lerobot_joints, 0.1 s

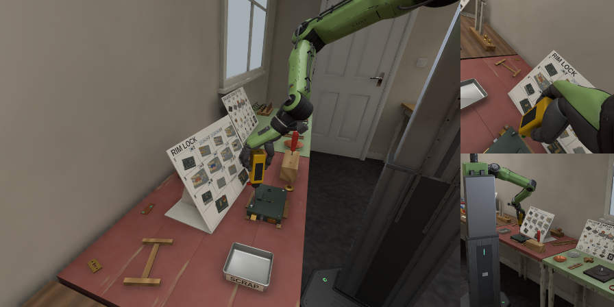R joints -50 62 113 -55 106, 248 -468 197, 1 2 -100, 58 -81 -1, 36, tips 8 20 123, 21 69 125, 5 73 125, -13 68 123. Torso joints 917. Base. Camera 788 -185 550, -72 -52 -45, -60 80 3
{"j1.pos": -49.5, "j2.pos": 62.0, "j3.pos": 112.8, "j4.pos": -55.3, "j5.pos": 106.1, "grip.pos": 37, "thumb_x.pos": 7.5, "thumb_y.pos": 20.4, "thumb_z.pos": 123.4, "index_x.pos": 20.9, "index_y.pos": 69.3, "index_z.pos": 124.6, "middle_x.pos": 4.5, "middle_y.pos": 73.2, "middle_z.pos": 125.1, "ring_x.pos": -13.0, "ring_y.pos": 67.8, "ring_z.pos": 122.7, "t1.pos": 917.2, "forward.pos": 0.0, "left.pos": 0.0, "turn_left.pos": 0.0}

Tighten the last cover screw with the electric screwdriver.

{"j1.pos": -48.5, "j2.pos": 61.1, "j3.pos": 111.8, "j4.pos": -54.9, "j5.pos": 104.9, "grip.pos": 22, "thumb_x.pos": 14.1, "thumb_y.pos": 54.1, "thumb_z.pos": 112.8, "index_x.pos": 19.9, "index_y.pos": 50.7, "index_z.pos": 119.0, "middle_x.pos": 4.4, "middle_y.pos": 58.5, "middle_z.pos": 120.2, "ring_x.pos": -12.0, "ring_y.pos": 66.2, "ring_z.pos": 122.3, "t1.pos": 916.8, "forward.pos": 0.2, "left.pos": 0.0, "turn_left.pos": 0.0}
